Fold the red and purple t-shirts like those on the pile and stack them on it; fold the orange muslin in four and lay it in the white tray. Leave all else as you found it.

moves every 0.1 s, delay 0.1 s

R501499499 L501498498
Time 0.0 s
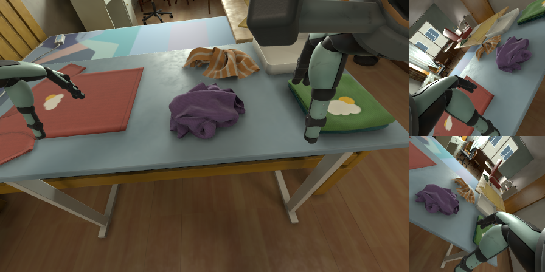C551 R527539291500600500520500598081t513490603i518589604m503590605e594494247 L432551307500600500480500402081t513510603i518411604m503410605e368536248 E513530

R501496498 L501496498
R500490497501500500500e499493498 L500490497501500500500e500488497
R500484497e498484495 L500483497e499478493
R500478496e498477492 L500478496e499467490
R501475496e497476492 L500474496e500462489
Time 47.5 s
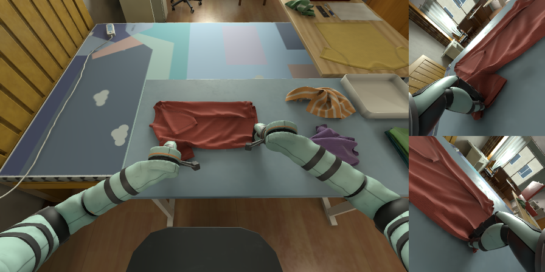C556 R546644339500600500500500600000t513533605i518543606m504541606e602602265 L473644320499600501520501402000t512464605i518456606m505458604e413613261 E500550

R500500499 L499500499
R500499498 L499497499
R500497497 L499493499
R500494496 L500487498
R501491496 L500483497
R501489496e504495503 L499480498
R500488496 L498479498e505500503
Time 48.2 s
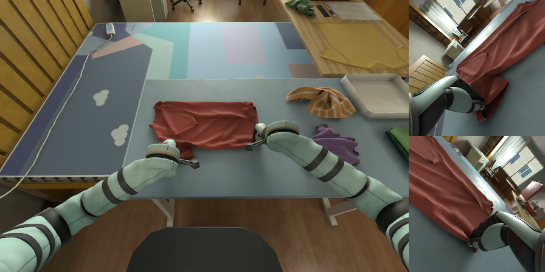C556 R547642337500600500500500600000t513533605i518543606m504541606e603601264 L473639319500600500520500402000t512464605i518456606m504458604e415614260 E500550

R500488497 L499479499e506500503
R500488498 L499478499e508501503
R500489499498500499500 L499478500499501500500
R500489499497500500500 L499478502498502500500
R500488500497500500500 L499478504498502500500
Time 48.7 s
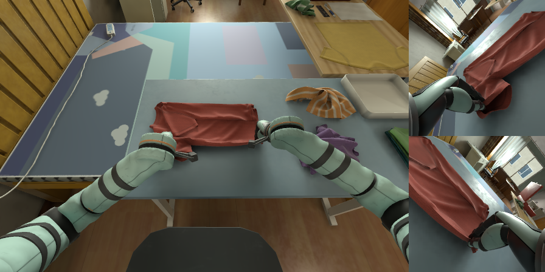C556 R547636336500600498500502600000t513533605i518543606m504541606e604599266 L472627320500600499519499402000t512464605i518456606m504458604e419615262 E500550

R500488501497500500500 L500478506498502500500
R500488502497500500500 L499479508497502500500
R500489502497500500500 L499481509497502500500e513496512
R500490502496500500500 L499482510498503501500
R500491503496500500500 L499484510498503500500
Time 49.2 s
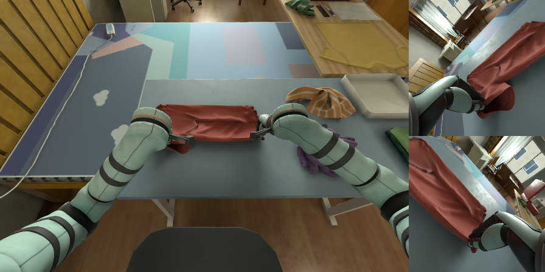C556 R547631337500600492500508600000t513533605i518543606m504541606e604597270 L472617324500600494515494401000t512464605i518456606m504458604e427614267 E500550

R500491504496500500500 L499485512498502500500
R500492505496500500500 L500486514498502500500
R499492506495500500500 L500487516497502500500
R499493506495500500500 L499488517
R500494506496500500500 L499491517498501500500
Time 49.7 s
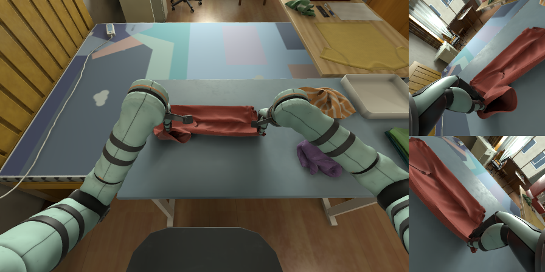C556 R547627340500599483500517599000t513533605i518543606m504541606e602594276 L472610332500599489511489401000t512464605i518456606m504458604e433610275 E500550

R499494505497500500500 L499493514498502500500
R499495504498500499500 L499494510
R500496503499500499500 L499495507
hold
hold
